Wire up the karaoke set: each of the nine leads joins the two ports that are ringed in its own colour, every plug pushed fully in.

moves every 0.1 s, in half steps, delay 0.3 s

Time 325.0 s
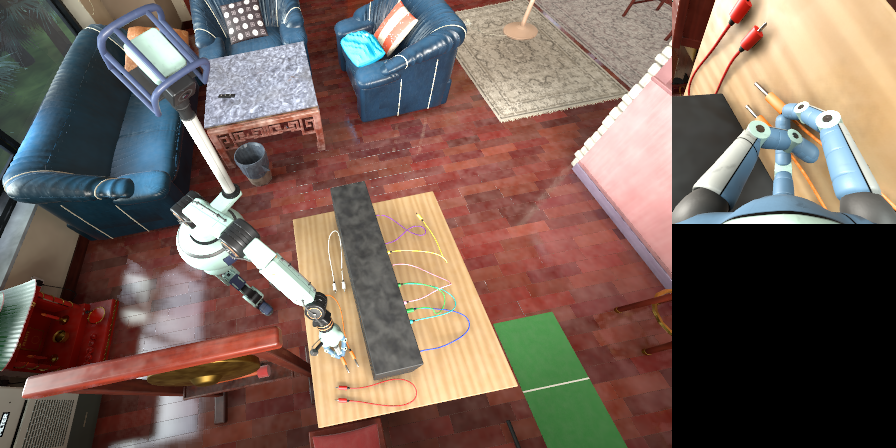C559 R476807290527580446464560571013t500528603i507502645m493502645e402709366

Ri482502491m517501491
Rt500500501m518502491
hold
hold
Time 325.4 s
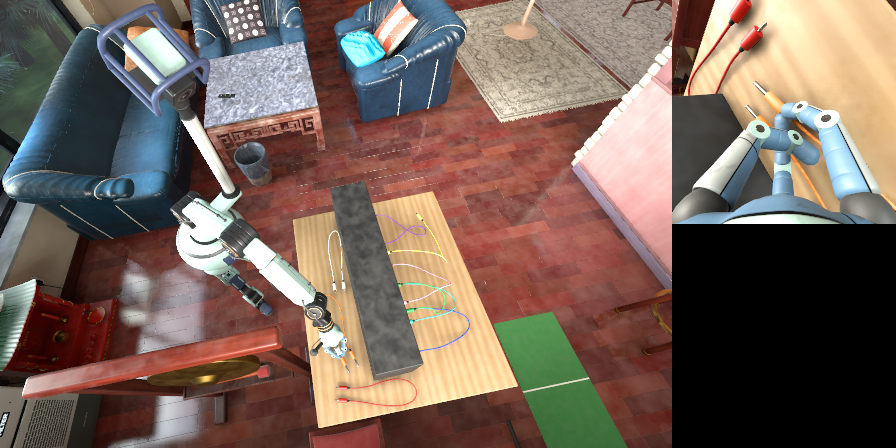C559 R476807290527580446464560571012t500528601i507501645m493502645e402709366

R500488500
R501476502
R501468502
R500466500
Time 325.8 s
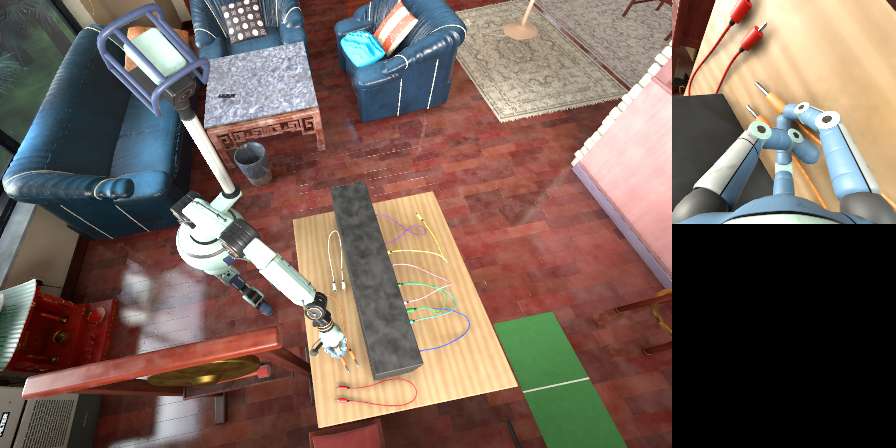C559 R476806290527580446464560571013t500528602i507504646m493504646e402708366

R500472500
R500484500
R500490500
hold
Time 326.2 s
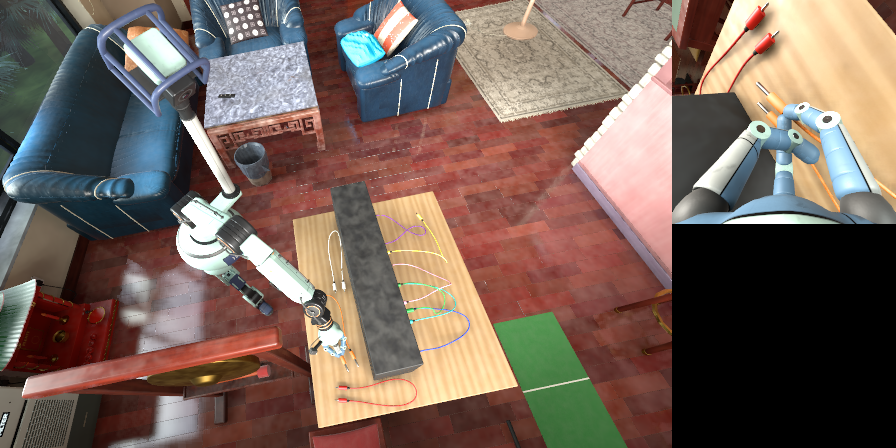C559 R476800290527580447464560571013t500528602i507504646m493504646e400704367

hold
hold
hold
hold
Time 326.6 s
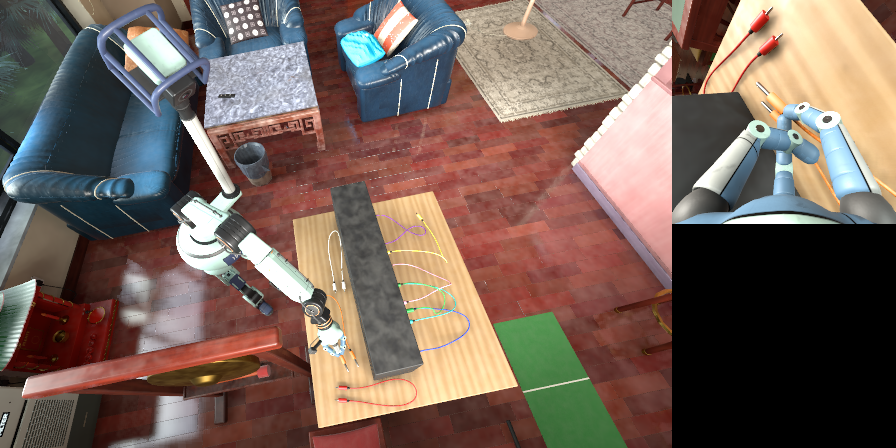C559 R476798290527580447464560571013t500528602i507504646m493504646e400703368

R500496503
R499492508498498501500
R498488514500498503500
R496484518
R496480524501498502500
R495476529500496503500
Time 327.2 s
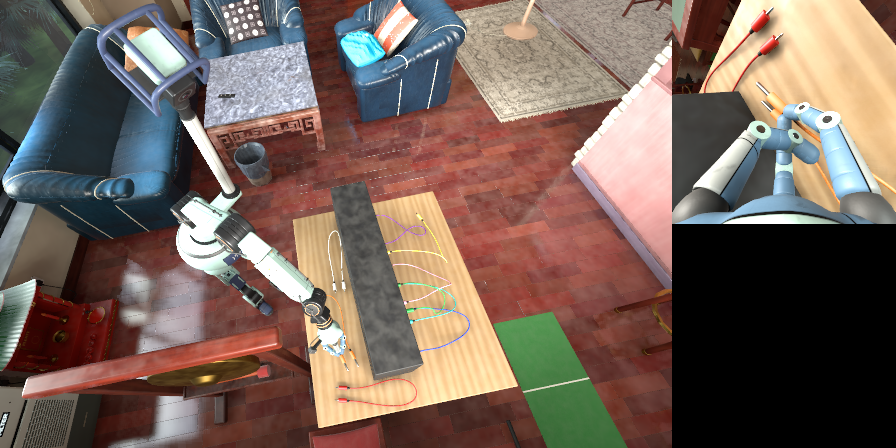C559 R475797291527580446463560571013t500528602i507504646m493504646e400701369

R496472534501496504500
R494468538501496504500
R492464542500496503500
R491458547500494503500
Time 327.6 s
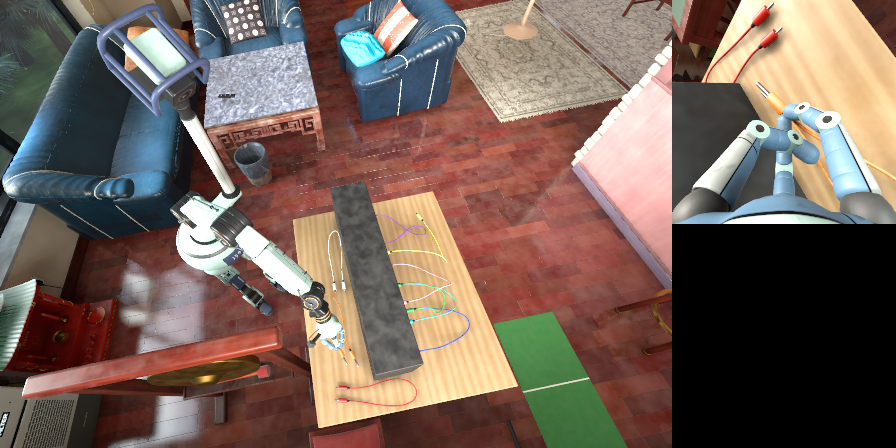C559 R474793297527580447460559570013t500528602i507504646m493504646e398695372

R491452550500494503500
R491448550498494504500
R491442550497494502500
R489436549494494502500
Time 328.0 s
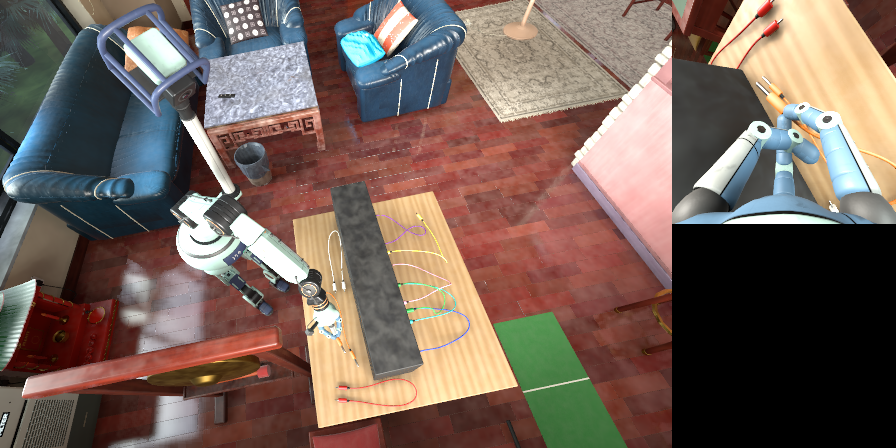C559 R473784306527581448457559568013t500528602i507504646m493504646e395684379

R491432547493494500500
R490430543493494500500
R491428537492494499500
R491424535490496497500
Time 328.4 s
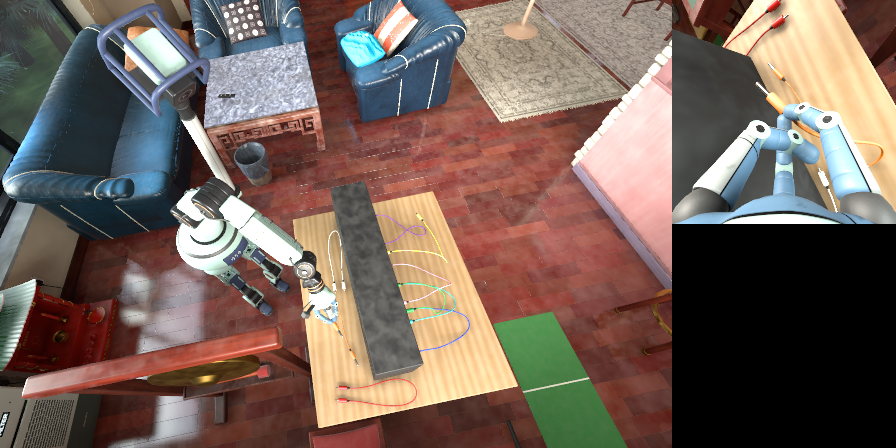C559 R471771318529579446453561564013t500528602i507504646m493504646e388673387

R492422532489496499500
R494420528488496497500
R494418522486498495500
R493416518485500494500
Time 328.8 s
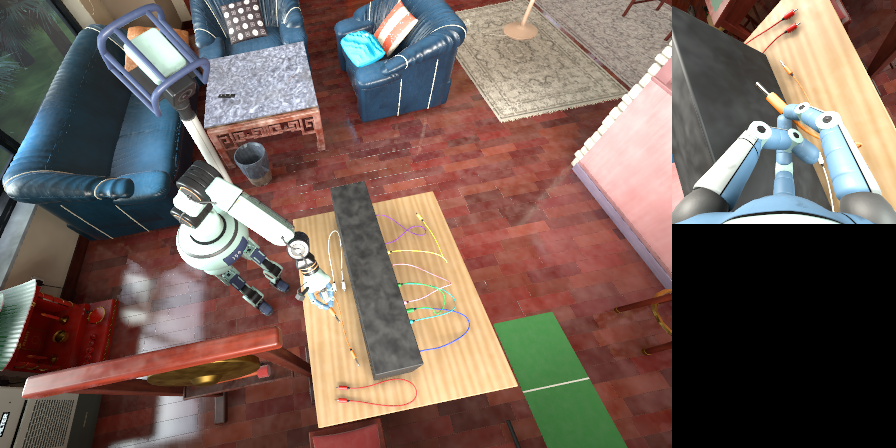C559 R469754326532575442451566557013t500528602i507504646m493504646e380664395

R495414514484500492500
R495414509482500493500
R495414506481500492500
R496414505481502489500
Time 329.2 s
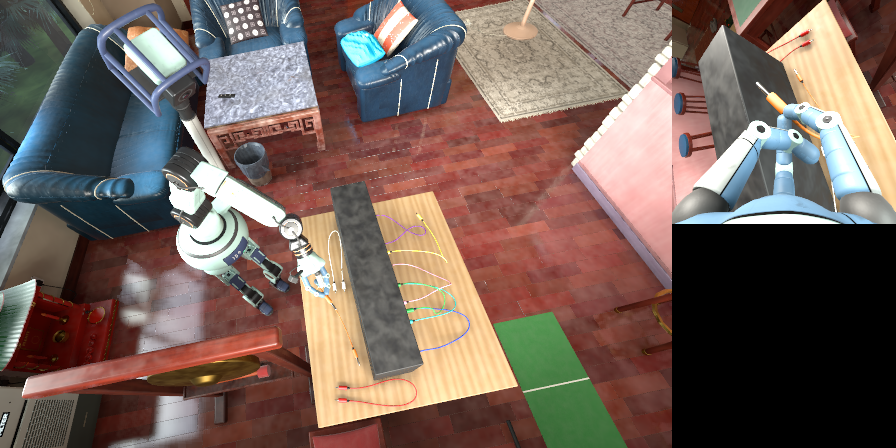C559 R467736330536566434453574549013t500528602i507504646m493504646e371658401

R495416504483502488500
R496416505484502489500
R495418504483502488500
R496420501483504488500
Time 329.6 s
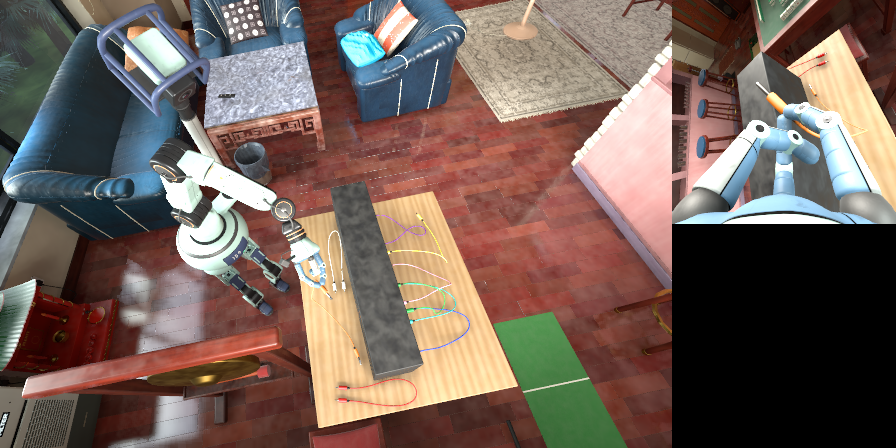C559 R466716332539554426459583539013t500528602i507504646m493504646e364654405

R497420502483504488500
R497420502482504486500
R497420500482504486500
R496422498485504487500
